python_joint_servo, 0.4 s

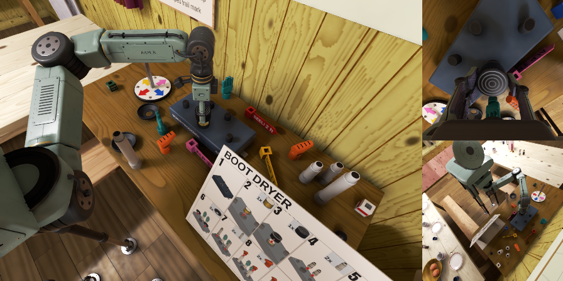R joints -62 105 81 109 -107 -93 -1, 682 45 129, 1 0 -100, -74 -67 -1, 56. Torso joints 602. Base. Camera 359 -308 647, 41 39 -82, 71 -71 2
arm.servo_j([-1.087, 1.841, 1.408, 1.899, -1.872, -1.632, -0.011])
arm.gripper.move(0.056)
torso.move(0.602)
base.move(0.000, 0.000, 0.000)

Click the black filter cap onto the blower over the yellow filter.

arm.servo_j([-1.087, 1.813, 1.436, 1.921, -1.838, -1.610, -0.024])
arm.gripper.move(0.046)
